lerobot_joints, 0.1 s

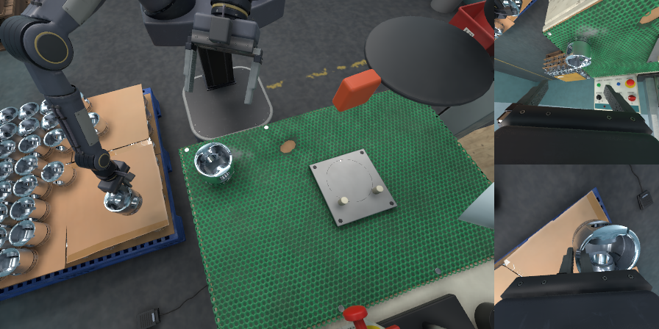R joints 43 85 -8 54 -16 21 89, 458 -510 456, 10 -6 -99, 87 -47 12, 11. L joints -44 41 -15 103 47 -5 -53, 547 -94 945, 65 -42 -64, 54 84 0, 110. Torso joints 458. Camera 848 -126 1279, -38 10 -92, 30 95 -2
{"right_j1.pos": 42.7, "right_j2.pos": 85.3, "right_j3.pos": -7.5, "right_j4.pos": 54.2, "right_j5.pos": -15.7, "right_j6.pos": 20.8, "right_j7.pos": 89.2, "right_grip.pos": 10, "left_j1.pos": -43.8, "left_j2.pos": 41.3, "left_j3.pos": -15.2, "left_j4.pos": 103.4, "left_j5.pos": 46.8, "left_j6.pos": -5.2, "left_j7.pos": -52.9, "left_grip.pos": 100, "t1.pos": 457.5}

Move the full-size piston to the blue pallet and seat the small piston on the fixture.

{"right_j1.pos": 44.3, "right_j2.pos": 90.7, "right_j3.pos": -7.3, "right_j4.pos": 47.6, "right_j5.pos": -14.9, "right_j6.pos": 20.6, "right_j7.pos": 88.9, "right_grip.pos": 0, "left_j1.pos": -43.6, "left_j2.pos": 41.2, "left_j3.pos": -15.0, "left_j4.pos": 103.5, "left_j5.pos": 46.8, "left_j6.pos": -5.3, "left_j7.pos": -52.9, "left_grip.pos": 100, "t1.pos": 457.9}
